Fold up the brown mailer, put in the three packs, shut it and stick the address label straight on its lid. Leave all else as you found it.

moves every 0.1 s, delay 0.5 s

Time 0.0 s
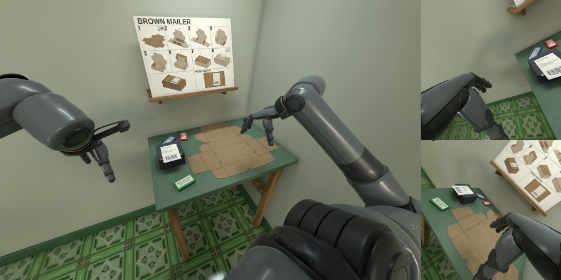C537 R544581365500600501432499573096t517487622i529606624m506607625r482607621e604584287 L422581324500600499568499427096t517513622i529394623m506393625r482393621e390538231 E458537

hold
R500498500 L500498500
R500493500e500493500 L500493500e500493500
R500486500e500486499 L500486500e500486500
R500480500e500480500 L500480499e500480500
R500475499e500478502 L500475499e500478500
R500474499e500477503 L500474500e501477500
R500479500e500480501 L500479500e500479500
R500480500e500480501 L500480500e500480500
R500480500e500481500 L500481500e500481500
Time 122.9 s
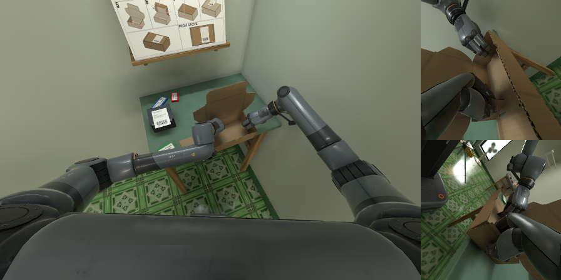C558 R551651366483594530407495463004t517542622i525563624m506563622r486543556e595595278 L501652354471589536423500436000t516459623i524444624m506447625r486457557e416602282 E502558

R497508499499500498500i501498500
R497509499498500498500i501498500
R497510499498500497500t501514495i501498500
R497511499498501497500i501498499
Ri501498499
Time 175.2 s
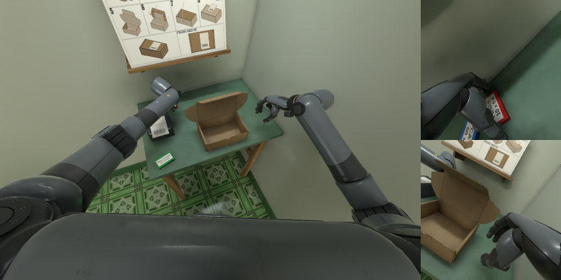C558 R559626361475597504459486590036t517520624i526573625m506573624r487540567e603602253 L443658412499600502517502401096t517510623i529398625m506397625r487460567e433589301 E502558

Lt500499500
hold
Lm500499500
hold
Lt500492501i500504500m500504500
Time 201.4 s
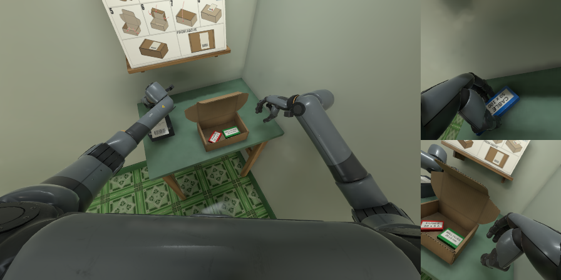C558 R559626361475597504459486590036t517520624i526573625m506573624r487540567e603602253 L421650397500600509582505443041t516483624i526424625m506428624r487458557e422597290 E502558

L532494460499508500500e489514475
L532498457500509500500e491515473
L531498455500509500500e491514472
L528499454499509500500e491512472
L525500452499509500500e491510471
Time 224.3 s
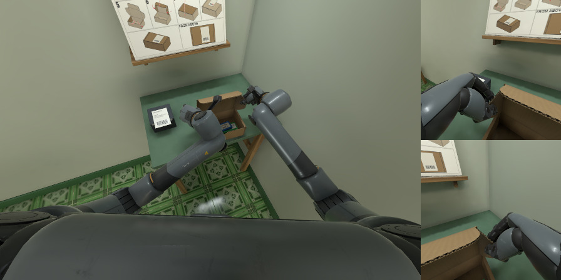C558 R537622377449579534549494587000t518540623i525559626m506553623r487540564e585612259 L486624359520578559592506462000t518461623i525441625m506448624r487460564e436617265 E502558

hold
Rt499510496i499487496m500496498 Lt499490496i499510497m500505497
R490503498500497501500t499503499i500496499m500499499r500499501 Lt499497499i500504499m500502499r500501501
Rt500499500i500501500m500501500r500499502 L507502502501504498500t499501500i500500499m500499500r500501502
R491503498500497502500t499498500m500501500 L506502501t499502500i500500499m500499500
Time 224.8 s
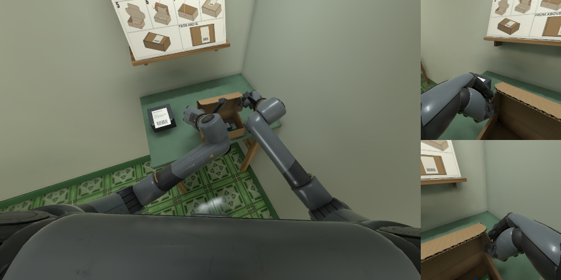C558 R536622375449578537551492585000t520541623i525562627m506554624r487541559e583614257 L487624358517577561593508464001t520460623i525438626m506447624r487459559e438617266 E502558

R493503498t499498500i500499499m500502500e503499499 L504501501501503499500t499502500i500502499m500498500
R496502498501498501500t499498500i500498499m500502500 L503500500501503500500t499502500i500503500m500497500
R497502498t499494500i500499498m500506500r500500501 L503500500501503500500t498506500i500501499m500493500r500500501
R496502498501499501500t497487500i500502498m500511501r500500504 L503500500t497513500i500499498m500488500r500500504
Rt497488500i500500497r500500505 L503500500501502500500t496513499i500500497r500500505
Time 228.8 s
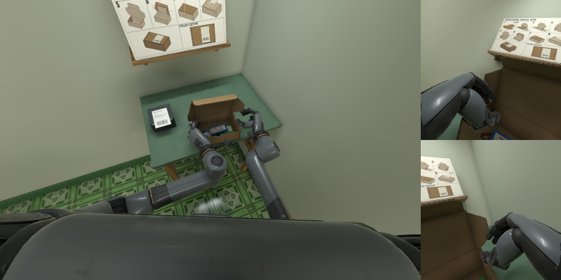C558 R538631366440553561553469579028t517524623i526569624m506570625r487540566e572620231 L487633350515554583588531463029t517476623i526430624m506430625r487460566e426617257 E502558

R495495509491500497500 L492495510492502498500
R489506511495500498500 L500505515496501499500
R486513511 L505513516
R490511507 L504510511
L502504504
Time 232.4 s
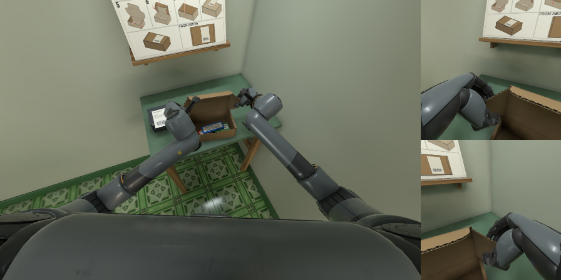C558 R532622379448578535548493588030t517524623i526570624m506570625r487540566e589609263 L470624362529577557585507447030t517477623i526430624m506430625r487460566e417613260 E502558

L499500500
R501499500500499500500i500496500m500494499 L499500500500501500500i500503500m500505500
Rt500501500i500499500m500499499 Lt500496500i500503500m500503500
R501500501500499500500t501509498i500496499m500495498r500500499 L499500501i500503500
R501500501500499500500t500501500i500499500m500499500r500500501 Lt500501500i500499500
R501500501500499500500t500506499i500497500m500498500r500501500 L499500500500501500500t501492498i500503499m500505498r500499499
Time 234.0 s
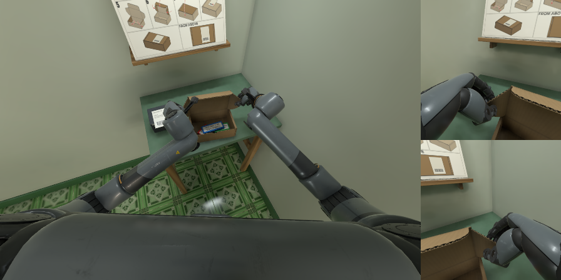C558 R533621379447578534545493589017t517530624i525563625m506564625r487540567e590608263 L469624362530577556584507446011t517466623i525437625m506439624r487460567e416613260 E502558

R485502490502504501500i500499500 L515502498502498500500
R486502493 L513502499
R491501497i500498500 L508501500501500500500
Ri500497499
Ri500496499 Lt500499499i500503499
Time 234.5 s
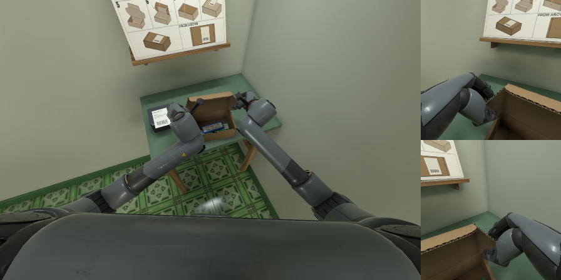C558 R527622373451576542557492582016t517531624i525565625m506563624r487540567e584612259 L475624361526576559586509451017t517470624i525436625m506437624r487459567e420614262 E502558

hold
Ri500495499
R498501499 L502500500i500504499
R497501499i500495499 L503500501
R496501499i499494499 L504500501i500505499
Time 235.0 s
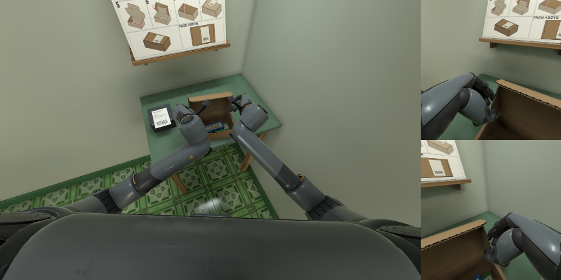C558 R525623372451575544558491581017t517530624i525565625m506563624r487540567e581614258 L478625361526575561587509451018t517470624i525435625m506437624r487459567e422615262 E502558

R497501501 L506500501500500500500
R501501504500497500500i499493498 L510500501500498500500i499506499
R506501508500494500500i499493498 L514501502500496500500i499508498
R511501510500493500500i499493498 L517501502499495500500
R514501512500493500500t499502499 L519500502500495500500i500505499
R515500513500493500500 L519499501500494499500e521499512
R513500511500493500500t500501500i500499499 L516499501500494500500i500501500
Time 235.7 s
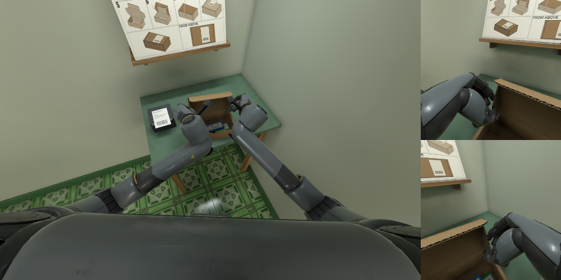C558 R524623372451575544558491581018t517530624i525565625m506563624r487540567e582614258 L479625361525575561588510453020t517471624i525433625m506437625r487459567e425615264 E502558

R508500507t500499500i500502500 L509500501500496500500i500498500
R503499502500499500500i500504501 L503500500i500496501
Ri500504501 Li500496501
Ri500503501
hold
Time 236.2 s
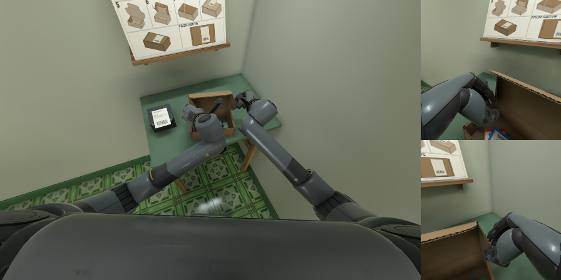C558 R530623378446575537548491587013t516531623i525558623m506563624r487540567e589609261 L488625362519575563592509462014t517469623i525442624m506437625r487459567e436615269 E502558

hold
Rt500494500i501507500m500507500 L495494485t500506500i501494500m500494500
R500500500500501500500t500493500 L489488472500501500500t500508500i501492500m500492500
R499497499500503500500 L480486480499505500500
R499496499499505499500 L471486496499509500500e467496490
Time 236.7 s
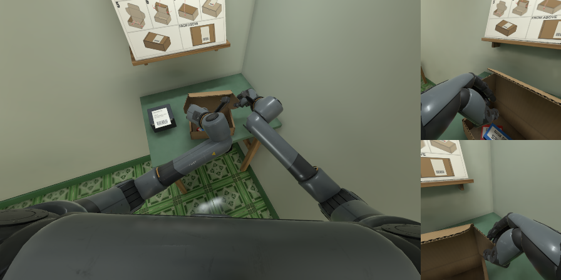C558 R532623379445575536546491589016t516530623i525563624m506563624r487540567e590609262 L490625362517575564593509464016t517469623i525437625m506437625r487459567e438615270 E502558

R498497500499506499500 L465485510499512500500e461492493
R498497500499507499500 L463487517499513500500e461489494
R498497500499506499500 L469491518499511500500e468489496
R498497500499505499500 L478496516499509500500
R499500500 L492506516500505500500
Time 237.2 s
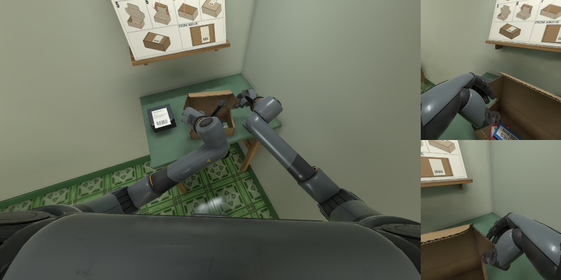C558 R532622379446576537548491587029t516524623i526570624m506569624r487540567e588609262 L483620355521576562591509459030t517476623i526430625m506429625r487459567e428616264 E502558

R499502501 L502516516
R499504502 L508521516
R499503502 L509520515500500500500
R499501501 L506512509
R499500500
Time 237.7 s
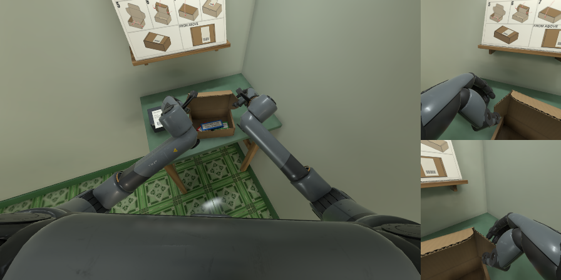C558 R531621379452577541557492582029t516524623i526570624m506570624r487540567e584611263 L469616363533577555581507442031t517477623i526429625m506429625r487459567e414611262 E502558

hold
hold
Rt501502500i500498500m500498500 Lt500498500i500503500m500503500
Rt501504500i500496500m500496500 Lt500495500i500505500m500505500
Li500505500m500505500
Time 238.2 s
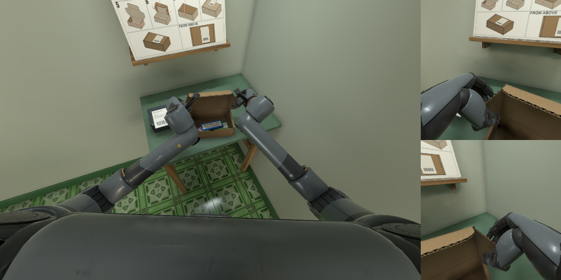C558 R530622379452577541557492582029t516524623i526570624m506570624r487540567e583611263 L471625369533577555581507442031t517477623i526429625m506429625r487459567e417612264 E502558

R500499500t500503500i500496500m500496500 Lt500496500i499505500m500505500
Rt500503500i500496500m500496500 Lt500497500i499505500m500505500
Ri500496500m500496500 L499500500t500497500i499506500m500505500
Rt500503500i500496500m500496500 Lt500497500i499506500m500505500
Ri500496500m500496500 Lt500497501i500500499m500505500
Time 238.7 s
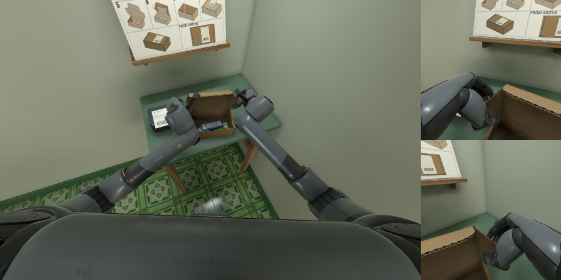C558 R530622379452577541557492582023t517527623i525567624m506566624r487540567e583611263 L471624369533577555581507442023t517473623i525434625m506433625r487459567e417612264 E502558

Rt500503500i500496500m500496500 Lt500497500m500505500
Rt500503500i500495500m500496500 Lt500496500i500498500m500505500
Rt500503500i500495500m500496500 Lt500495500m500505500
Rt500503500i500495500m500496500 Lt500495500i500499500m500505500
R499500501499500500500t500503500i500495500m500495500 L500499500t500495500i500499500m500501500
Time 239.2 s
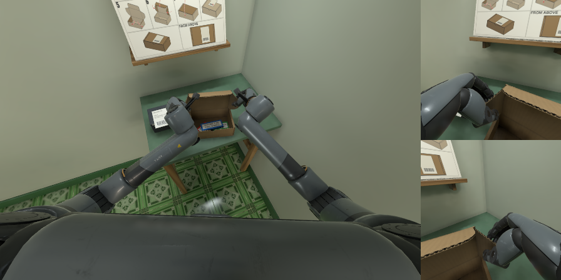C558 R530622380452577541557492582014t517530623i525561625m506561624r487540567e583611263 L471624369533577555581507442012t517469623i525440625m506440625r487459567e417612264 E502558

Rt500503500i500500499m500496500 Lt500495500
Rt500501500i500501499 Lt500497499i500501500m500503499
R500500499t500504499i500496499m500499499 Lt501493497i500505499m500507497r500500498
Rt501510496i499492498m500496497r500500497 Lt501488495i499507498m500510495r500500497
Rt501514495i499490497m500494496 L500500500t502486495i499506498r500500497
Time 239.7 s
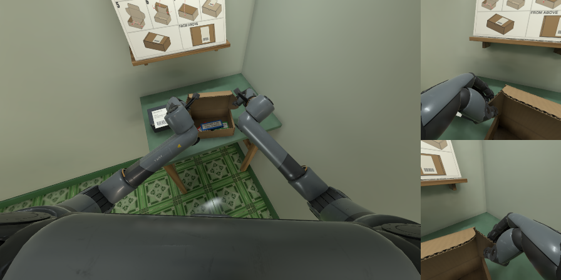C558 R530622380452577541557492582003t517535623i524555625m506555624r487540567e583611264 L471624369533577555581507442004t517463624i525438624m506447625r487459567e417612264 E502558

Rr500500497 Li500505498m500510495r500500497
Rr500500497 Lr500500497
Rm500495498r500500497 Lr500500497
Rr500500497 Lr500500497
R500500500r500500497 L500500500499500500500
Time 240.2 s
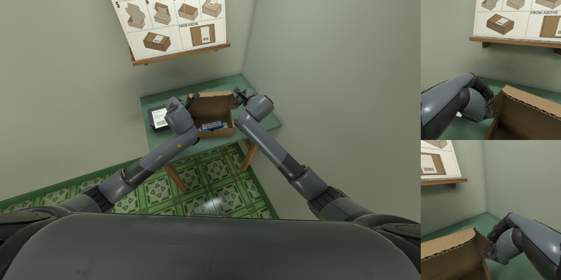C558 R530622380452578541557493582000t517537623i524553625m506551623r487540564e583611264 L471624369533577555581507442000t517460623i525441624m506447625r487459564e417612264 E502558

R500500501500499500500 L502500499499499500500t501486495r500499497
R502500502500498500500r500501498 L506500497500497500500
R504500504500497500500 L510500495500495500500
R506501505500496500500 L513500493500493500500i500504499r500499499e514503505
R507501505500495501500i499491497r500501499 L515500492500492500500e517504506
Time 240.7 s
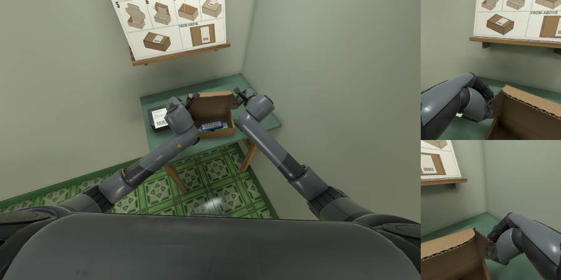C558 R530622380452578541557493582000t517537623i524553625m506551624r487540560e583611264 L471624369533577555581508442000t517460623i525442623m506448625r487459560e417612264 E502558

R506501505500495501500 L516500492500492499500e519504506
R505501505500494500500 L517500492500492499500
R505502505500494500500e512491505 L517500493500492499500
R505502505500494500500e511491504 L516500494500493500500
L512500496500496500500
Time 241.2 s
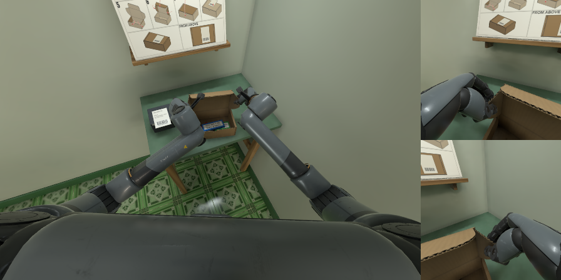C558 R533622382449577538552493585000t517537623i524553625m506551624r487542558e586609265 L476624367526577558587508451000t517460623i525441624m506447625r486458557e424614266 E502558

R499501501499498500500i499490496m500497499r500501499
hold
hold
hold
R497502497500501500500t501510497i499492497m500498499 Lt500490496i500504498m500507496
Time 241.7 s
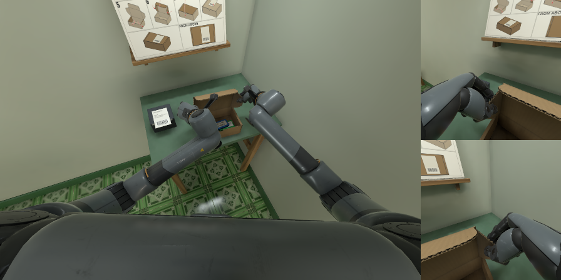C558 R535622384446577533544492589000t517537623i524553625m506550623r487542557e591606266 L482624363518577561593508463000t518460623i525440624m506447625r486457557e433615268 E502558

R495501494500502500500t500503499i500497499m500499500 L503501501t500497499i500502500m500503499
R493501492500502500500t500499500i500501500m500501500 L503501500500502499500t500501500i500499500m500499500
R493501493500502500500m500502500 L503500500t500501500i500499500
R493501494t499499500i500500499m500503500 L504500501t499502500i500498500m500498500
R492502496500501501500t499498500i500500499m500503500 L504501501t500502500i500498500m500497500
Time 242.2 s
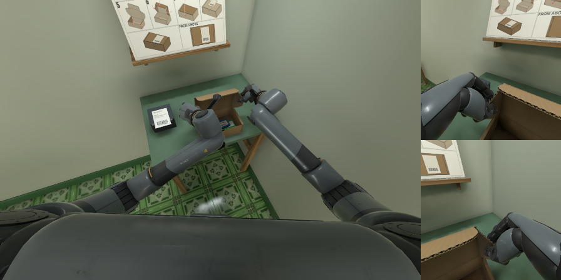C558 R536622384446577533544493590000t517537623i524553625m506550624r486543556e591606266 L482624363518577561593508463000t518460623i525440624m506447625r486457557e433615268 E502558

R492502496t499495500i500504499m500507500r500499502 L505501501t499505500i500497500m500494500r500501502
R492501496t499494500i501505499m500508501r500498506 L505501501501501500500t499506500i500497500m500493500r500501505
R492501497501500500500t499494500i500504498m500507501r500497506 L505501502t499505500i500498500r500501505
R493500497t500498500r500498506 L505501502t499502500i500499500r500501506
R495500498t500502500r500499505 Lr500501505
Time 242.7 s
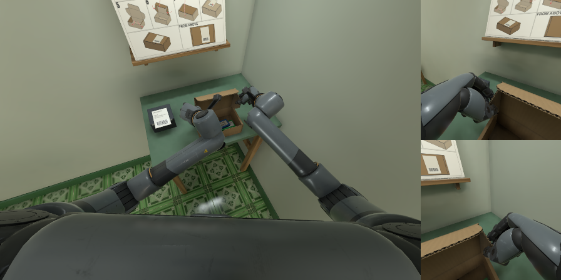C558 R533622381447577535548493588005t518534623i524558626m506553624r486543556e589608264 L484624363519577561592507462006t518463624i525436625m506445625r486457557e434615268 E502558

Rt500504500i500497499 Lt500494499i500504500m500504499
Ri500495499 Lt501492498i500506499m500505498r500500501
Ri499494499 Lr500500498
Rt501507498i500497499m500496498 Lt500494498i499508498m500502499r500500497
Rt501508498r500501498 Li499509498m500502499r500500497
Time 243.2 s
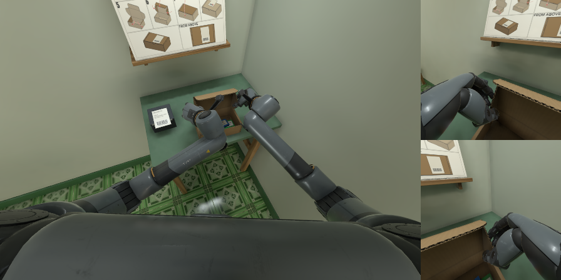C558 R530623379447577536548492587020t517527623i525567624m506562625r487540564e587609263 L486625363519576562592508462019t517469624i526429625m506438625r487459564e435615269 E502558

Rt501508498m500496499 Lt500495499r500500497
Ri500495499r500500497 Lt500494499i499510498m500502499r500499498
Rt500504499i499493499m500498500r500500498 Lt500494498r500499498
Rt500504499i499491498m500498499r500500498 Lt500494498r500499498
Rt500505498i499490498m500497499r500501498 Lt500493498m500502499r500499498
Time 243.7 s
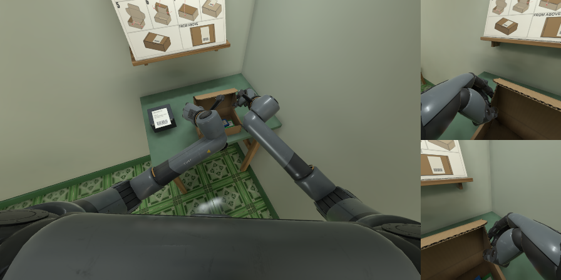C558 R530623379447577536549492587014t517533623i525567624m506560624r487540566e587609263 L486625363519576562592508462012t517464622i526429625m506443623r487460563e435615269 E502558

R497500500500500501500t500507498m500497499 L502500501501500499500t500496499i499509498r500499498
R497500500501503503500t500507498i499489497r500501498 L501500501502498498500t500497499i499508498m500501500r500499498
R497500500501505505500t500508497i499489497m500497498r500501498 L501501501504497497500t500498499
R497500500502506506500t500507498i499492498m500497499r500501497 L501501502505496496500t499499500i500507499m500500501r500500498
R497500500502506506500t500503499i500494499m500499500 L501501502505495496500i499508498
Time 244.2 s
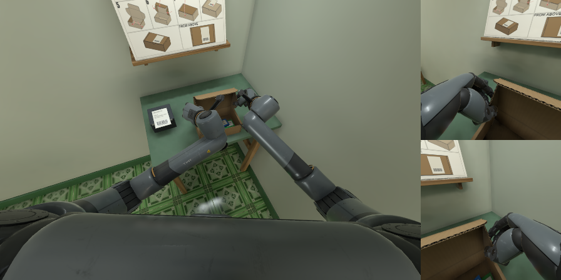C558 R530623379447577536549492587008t518537622i525568625m506556623r487541562e587609263 L486625363519576562592508463009t517462622i526429625m506444622r487458560e435615269 E502558

R496500500502506506500t500501500i500496499r500500498 L500501501504495496500
R497500500502507506500t499499500i500497499m500501500 L500500501504495496500t499499499i500504499m500499499
R498500500502507506500t499497501i500499500 L500501502505495496500t499501500i500502500m500499500r500500501
R498500501502507506500t499496501m500502501 L499501502505495496500t499502500m500499500r500500502
R498500501502507506500t500499501m500501501r500500502 L499500501505495496500t500499500i500503500m500501500r500501503
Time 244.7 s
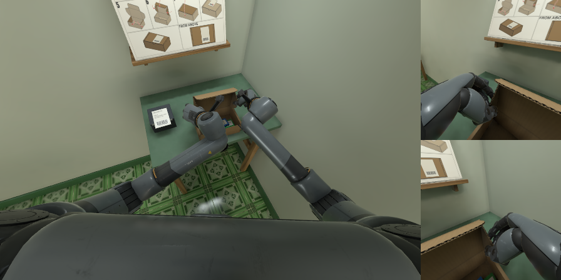C558 R530623380445572542556494583005t518539621i525565624m506555622r487542559e583612260 L486625364518572567595506469009t517463623i526430625m506444623r486457557e437616268 E502558

R498500500501506505500t500496501i500497500m500506502r500498510e492504497 L499500501504496497500t501500500i500501500m500499501
Ri500496500m500506501 L500500500502498499500t501499500i500501500
Rm500505501r500499506 L500500500i500501500r500500501
Ri500496500m500501500 Lt500505501i500505500m500496501r500502507
Ri500496500m500499500 Li499506500m500495501
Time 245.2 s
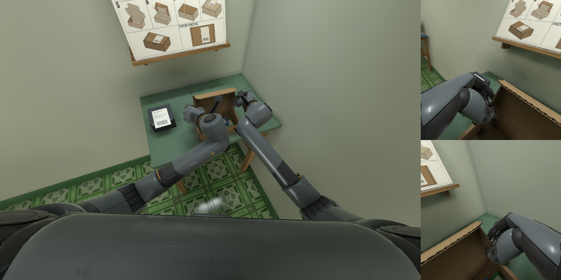C558 R529623381443564552567499574010t517535623i525565624m506558624r487542558e576616257 L485625365515564576598500480010t516464623i525433625m506443623r487458558e439616267 E502558

Li499507500r500501505
Lm500499500
R500500500i500497499 Li500505499
Li500505498
hold
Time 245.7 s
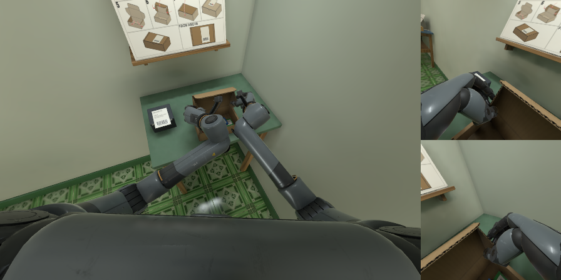C558 R529623381443562554569501572014t517532623i525563625m506563625r487540567e575616257 L485625365514562577598500482012t517466623i525434625m506440625r487460563e440617267 E502558

Ri500498499 Lt500499500
R499500501
Ri500498499
Ri500498499
hold
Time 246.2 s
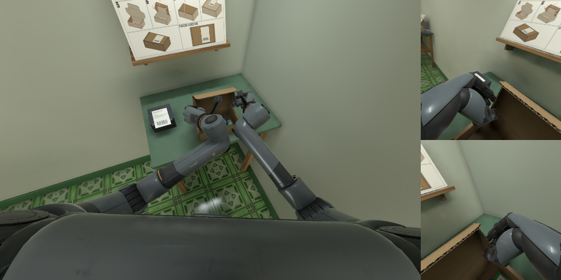C558 R529623381443562554569501572013t517532623i525562625m506562625r487540567e575616257 L485625365514562577598500482015t517469624i525438625m506437625r487460566e440617267 E502558

Ri500499499m500499500 L500500500500500500500t499498500m500501500
Rt500504500i500501500m500495500 Lt500499500i500502500m500506500
Rm500495500 Li500501500
Rt500504500i500501500m500494499 Lm500506500
Rt500504500m500494500 Lm500506500
Rt500504500m500499500 Lt500497499i500503499m500501499
Rt500504500i500501500 Lt500491498i500506499m500502498r500499499
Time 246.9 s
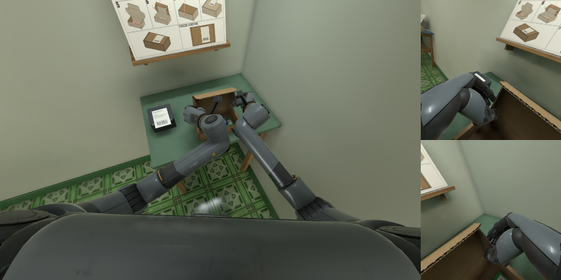C558 R529623381443562554569501572012t517533623i525563624m506560625r487540567e575616257 L485625365514562577598500482014t517469624i525438625m506439625r487460566e440617267 E502558

Rt500503499i500499500m500496498 Lt501486496i499509498m500504497r500500497
Rt501507497i500495499m500492497r500500497 Lt501485495i499511497m500506497
Rt502512495i499492498m500489495 Lt501488496r500500497
R499500499500500500500m500489495r500500497 Lt501488496i499511496m500508496r500500497
R499500499t501511496r500500497 Lr500500497
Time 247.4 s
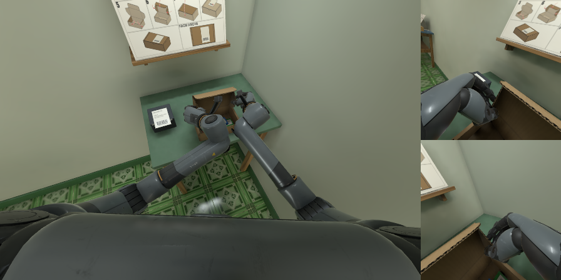C558 R529623381443562554569501572006t517538624i525564624m506557626r487540567e575616257 L485625365514562577598500482008t517466623i525437625m506446624r487460566e440617267 E502558

Rr500500497 L502500500r500500497
Rr500500497
Rr500500497 Lr500499497
hold
Rr500501498
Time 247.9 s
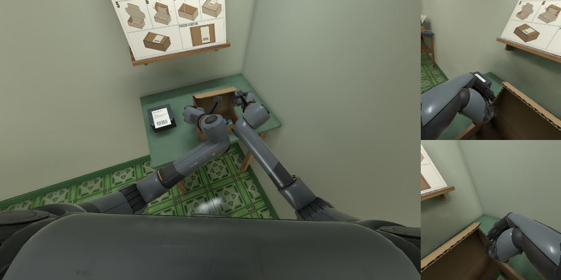C558 R529623381444563555570500571002t517541622i525562624m506557625r487540563e575616257 L484625365513562577598500483004t517463623i525439625m506446624r487460561e440617267 E502558

Lr500499499
hold
Rm500489495r500501499
hold
hold
hold
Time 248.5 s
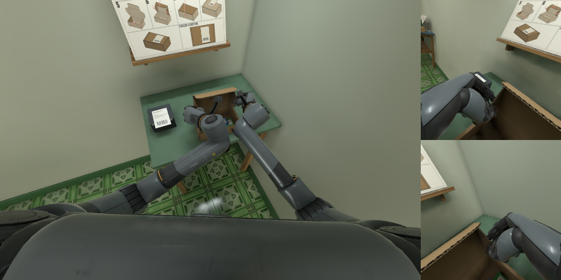C558 R530623381444563555570500571002t517541622i525562624m506557625r487542557e575616257 L485625365513562577599500483004t517463623i525440625m506446624r487458557e440617267 E502558

hold
R500504495504499502500 L504504495504500501500
R502509491509499504500 L507509490508500502500
R503511488510499504500 L508511487510500502500
R503512489508498504500 L507512488509500502500
R502513490507498503500 L507513490508501502500
R502514491506498503500 L507514491506501502500
R502515491504498503500 L507514491504500502500
R502515491503498502500 L508514491503500501500
R502515492 L508515492
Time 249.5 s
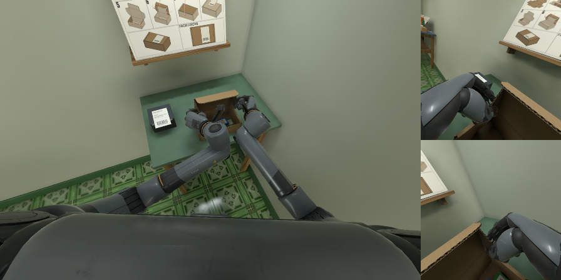C558 R531626378442554561570494571002t517541622i525562624m506557625r487542557e574619248 L486628361510553584599505485003t517463623i525440625m506446624r487458557e439618264 E502558

R502514494500498501500 L506514494501501500500
R500510496 L505509497500501500500
Rt501509497m500488494r500501499e504499499
hold
hold
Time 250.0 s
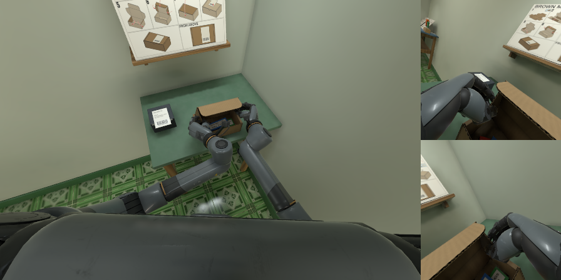C558 R533632373439545565569489572002t517541622i525562624m506557626r487542557e569621238 L489634356507545589599510487003t517463623i525440625m506447623r487458557e440619261 E502558

Lt500492498i499507498m500505498r500499500
Lt500497499i500502499m500502499
Lt500501500i500499500m500499500r500501500
R499502500 Lt500501500i500499500m500498500r500501500
Lt500502500i500499500m500498500
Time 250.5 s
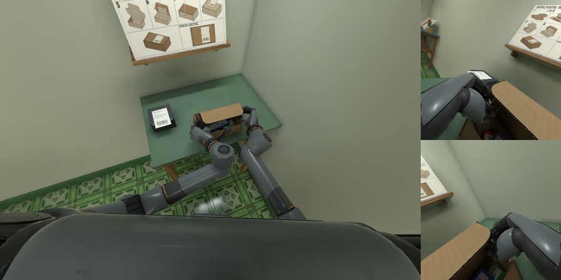C558 R534634372438545565568489572002t517541622i525562624m506557626r486543556e569621237 L489637355506545589599511488003t518463623i525440625m506447623r487458557e440619260 E502558

Lt500502500i500499500m500497500
Lt500506500i500495500m500492500r500500502
Lt499508501i501492500m500488501r500501505
Lt499507500i501492499m500490501r500502506
Lr500501506
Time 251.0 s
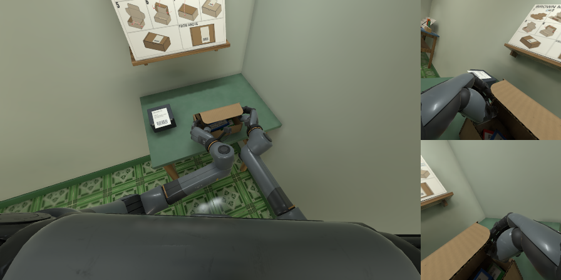C558 R534634372438545565568490573002t517541622i525561624m506557625r486543556e569621237 L490637355507545589599511487007t518465623i525437625m506446623r487458557e440619260 E502558

Lt500502500r500500505
Lm500499500
Rt499509497
L500500500i500502501r500500501
hold
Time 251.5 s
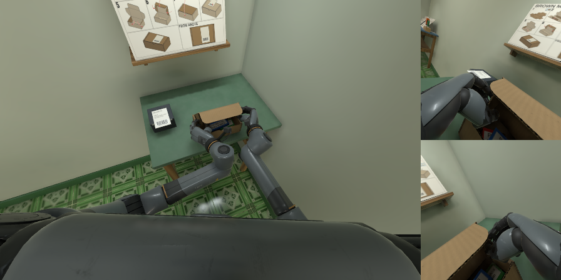C558 R533634372438545564568490573001t518541622i525561624m506556625r486543556e569621237 L490637355507545589599511487025t517473623i526428624m506434624r487460562e440619260 E502558

Li500503501
L500500499i500503500
L500498490i500503500
L498496479e492502490
L494495471i500503499e488504481
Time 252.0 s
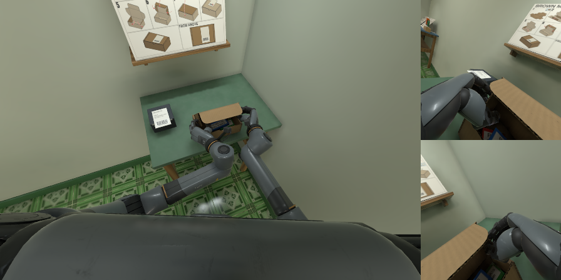C558 R533634372438545564568490573001t517541623i525561624m506556625r486543556e570621238 L490637355507545589599511487028t517474624i526427625m506432624r487460567e440619260 E502558

L489494468499500500500e490505468
L486493473497502501500i500501500e489504464
L486491482494505503500e487502469
L487489493490509504500e485499481
L487488501488511505500e482497493
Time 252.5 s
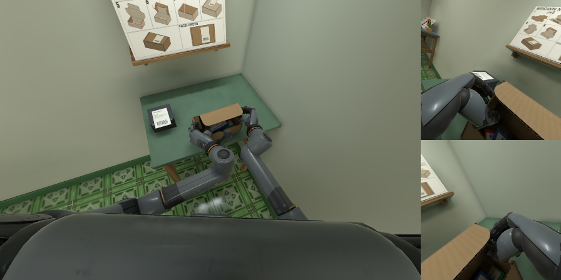C558 R533634372438545564568490573000t517541623i525560623m506555625r486543556e570621237 L489635347508545589599510486026t517474624i526431625m506432624r487460567e437620255 E502558

L489488504487512506500
L489488505487512506500
L490487505487512506500
L491487506487512506500
L493487509488512506500
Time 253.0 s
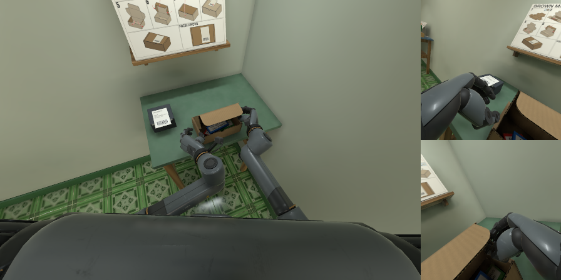C558 R533634372438545564567490573000t517541623i525560623m506555625r486543556e570621238 L482631338515558580595513473026t517474624i525431625m506432624r487460567e429620242 E502558

L496487511489513506500
L499486514491515506500e489494521
L501485517493516506500
L502486519494517506500
L504486520494517506500
